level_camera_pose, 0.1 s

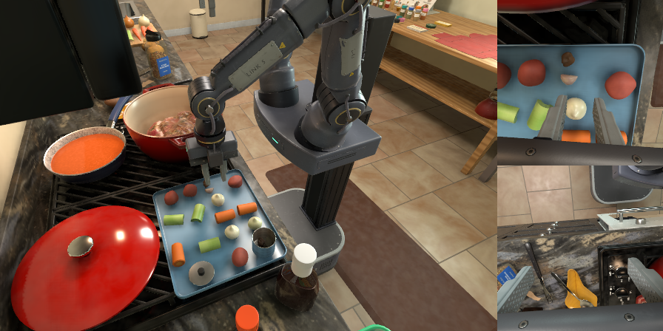R -149 273 1120, 0 100 0, 40 0 -92, 110. L -85 507 502, 0 100 -1, 95 0 31, 30. Base. Camera 575, 0 68 73, 100 0 0
R463568530500600500540500408110 L479627375500600499595500531030 B500500500

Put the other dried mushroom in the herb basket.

L473627382500600500593500537030
